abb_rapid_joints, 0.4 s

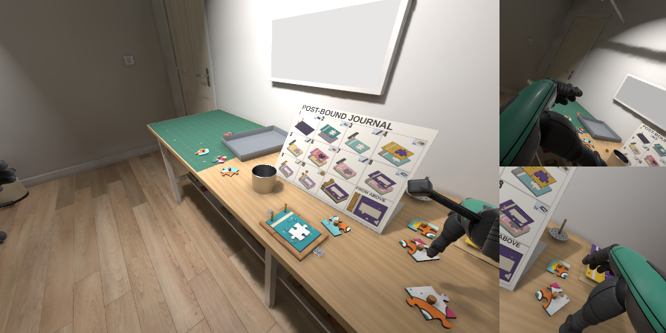R joints 91 80 -83 132 30 -87 104, 528 -341 115, 33 -8 -94, 66 -69 29, 96, tips 15 -9 124, 21 103 125, 4 102 125, -12 103 122, -28 101 104. L joints -10 12 70 140 104 -57 26, 363 393 286, 69 -71 -14, -69 -60 -41, 96, tips 15 12 123, 21 -106 124, 4 -106 125, -13 -107 122, -28 -104 102. Torso joints 152. Base. Head 8 17. Camera 205 12 453, 85 13 -52, 13 -99 -3
T_ROB_R: MoveAbsJ [91.4,79.7,-83.2,131.7,29.5,-87.0,103.7], vmax, fine, tool0;
T_ROB_R: g_MoveTo 96.0;
T_ROB_R: Set_thumb [15.1,-8.9,124.0];
T_ROB_R: Set_index [20.9,102.6,125.3];
T_ROB_R: Set_middle [3.8,102.3,125.0];
T_ROB_R: Set_ring [-12.5,102.9,121.7];
T_ROB_R: Set_little [-27.6,100.6,104.3];
T_ROB_L: MoveAbsJ [-10.1,12.1,70.1,140.3,104.0,-56.5,25.8], vmax, fine, tool0;
T_ROB_L: g_MoveTo 96.0;
T_ROB_L: Set_thumb [15.0,12.0,123.1];
T_ROB_L: Set_index [21.1,-105.7,124.2];
T_ROB_L: Set_middle [4.0,-106.2,125.3];
T_ROB_L: Set_ring [-12.6,-106.9,121.5];
T_ROB_L: Set_little [-28.1,-104.4,102.2];
Set_torso [152.4];
Set_base [0.0,0.0,0.0];
Set_head [7.7,16.9];

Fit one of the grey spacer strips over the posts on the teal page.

T_ROB_R: MoveAbsJ [88.3,95.6,-81.8,128.4,29.9,-70.4,97.0], vmax, fine, tool0;
T_ROB_R: Set_thumb [15.1,-8.5,124.5];
T_ROB_R: Set_index [20.8,103.0,125.3];
T_ROB_R: Set_middle [3.8,102.4,125.0];
T_ROB_R: Set_ring [-12.5,103.1,121.7];
T_ROB_R: Set_little [-27.8,102.5,103.5];
T_ROB_L: MoveAbsJ [-10.1,12.1,70.1,140.4,103.9,-56.5,25.9], vmax, fine, tool0;
Set_base [0.1,0.0,0.0];
